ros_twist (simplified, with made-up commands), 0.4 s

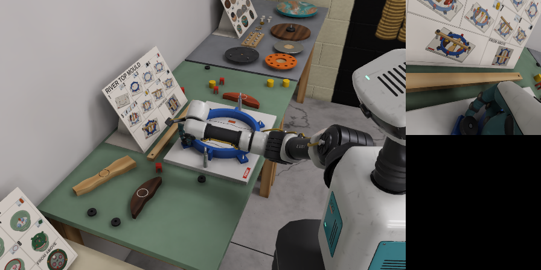R 442 -666 49, 0 0 -100, 43 -90 -1, 10, tips 8 29 125, 23 64 126, 6 45 69, -10 41 62, -22 40 56. Base. Camera 303 477 970, 5 -79 -61, -100 -6 -1

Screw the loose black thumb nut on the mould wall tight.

twist: {linear: {x: 0.000, y: 0.000, z: 0.000}, angular: {x: 0.00, y: 0.00, z: 0.00}}
gripper: {position: 0.000}
thumb: {thumb_x: 0.001, thumb_y: -0.036, thumb_z: 0.007}
index: {index_x: -0.012, index_y: 0.036, index_z: 0.010}
middle: {middle_x: 0.000, middle_y: 0.000, middle_z: 0.000}
ring: {ring_x: 0.000, ring_y: 0.000, ring_z: 0.000}
little: {little_x: 0.000, little_y: 0.000, little_z: 0.000}
cmd_vel: {linear: {x: 0.000, y: 0.000}, angular: {z: 0.000}}
